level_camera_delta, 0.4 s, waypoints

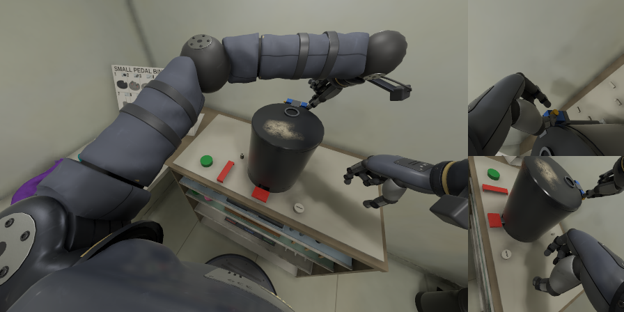R 291 335 167, 0 100 0, -31 0 95, 28, tips 15 17 125, 15 76 126, 6 44 74, -10 40 66, -22 39 60. L 250 279 450, -33 91 24, -43 8 -90, 8, tips 15 -29 125, 16 -58 125, 6 -45 63, -10 -43 56, -22 -42 51. Base. Camera 546, 0 78 63, 100 0 0

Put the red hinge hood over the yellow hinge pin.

R500499500500500500499t500500500i500500500m500500500r500501500l501500500 L504480496501500500504t500500499i499492500m500501509r500502508l501502506 B500500500
